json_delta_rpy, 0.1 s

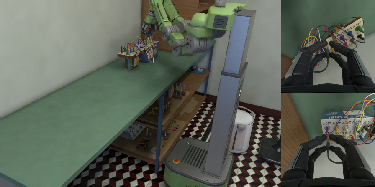R 639 -471 264, 30 -7 -95, 3 100 -6, 3, tips 18 -10 146, 18 10 146, -18 10 147, -18 -11 147. L 578 -184 271, 24 -2 -97, 55 83 12, 3, tips 18 9 146, 18 -9 147, -18 -11 147, -18 11 147. Base. Camera -290 1592 742, 41 -80 -44, -88 -47 3

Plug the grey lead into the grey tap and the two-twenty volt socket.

{"right": {"position": {"x": 11.7, "y": 8.5, "z": -7.0}, "rotation": {"roll": 0.5, "pitch": -0.1, "yaw": -0.5}, "grip": 0.02}, "left": {"position": {"x": 13.5, "y": 7.6, "z": -8.7}, "rotation": {"roll": -1.7, "pitch": -0.3, "yaw": 0.8}, "grip": 0.03}}
